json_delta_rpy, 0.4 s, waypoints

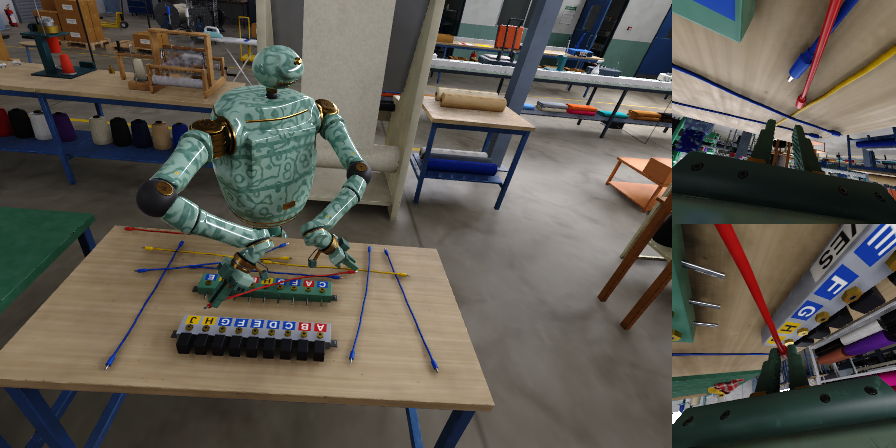R 346 -422 85, -4 -71 -70, 100 -7 1, 11. L 466 37 60, 37 61 -70, -86 52 0, 24. Base. Camera 1058 -724 870, -56 61 -56, 69 71 9

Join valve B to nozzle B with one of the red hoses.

{"right": {"position": {"x": 0.1, "y": 0.1, "z": 0.0}, "grip": 0.00}, "left": {"position": {"x": -9.3, "y": -0.3, "z": -7.4}, "rotation": {"roll": 0.0, "pitch": -0.3, "yaw": 7.2}}}
